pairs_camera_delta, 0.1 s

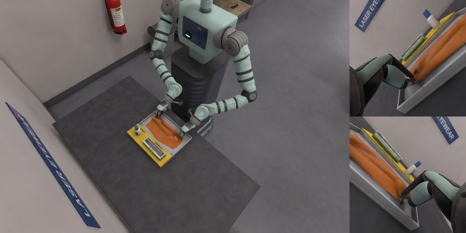R -105 1 1251, -32 74 59, -63 30 -72, 0, tips 11 25 104, 16 34 102, 5 38 53. L 37 122 1175, -32 74 59, 63 -30 72, 0, tips 13 -26 104, 15 -37 104, 5 -38 53. Base. Camera 1083, 2 -54 -84

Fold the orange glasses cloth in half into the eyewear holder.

R: position x=+1 y=-1 z=+0 grip=+4 thumb thumb_x=+2 thumb_y=-6 thumb_z=+0 index index_x=-1 index_y=+19 index_z=+4 middle middle_x=+0 middle_y=-1 middle_z=+6 | L: position x=+1 y=-1 z=-1 grip=+3 thumb thumb_x=+0 thumb_y=+6 thumb_z=+0 index index_x=-1 index_y=-17 index_z=+2 middle middle_x=+0 middle_y=+1 middle_z=+6
